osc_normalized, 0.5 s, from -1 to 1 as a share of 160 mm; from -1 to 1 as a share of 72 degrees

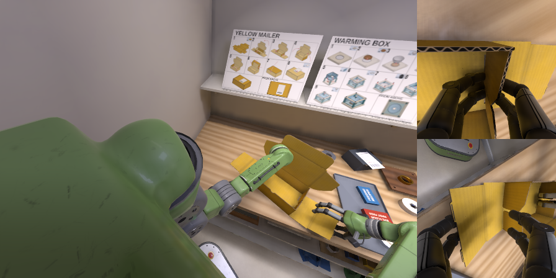R 591 -96 59, -4 53 -84, -7 84 54, 81, tips 19 -49 147, 18 48 147, -18 48 147, -18 -48 147. L 560 230 17, 7 21 -98, -9 97 20, 0, tips 19 4 144, 18 -8 144, -18 -6 144, -18 6 145. Base. Head 54 46. Camera 76 63 746, 40 56 -72, 81 -58 0

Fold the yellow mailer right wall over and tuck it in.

[0.090, 0.052, 0.102, -0.010, 0.000, 0.011, -0.20, -0.007, -0.006, -0.002, 0.000, -0.058, 0.000, 0.000, -0.049, 0.000, 0.000, 0.049, 0.000, 0.000, 0.000, 0.000, 0.000, 0.000, 0.000, 1.00, 0.000, 0.000, 0.000, 0.000, 0.000, 0.000, 0.000, 0.000, 0.000, 0.000, 0.000, 0.000, 0.000, 0.000, 0.000, 0.000, 0.000]
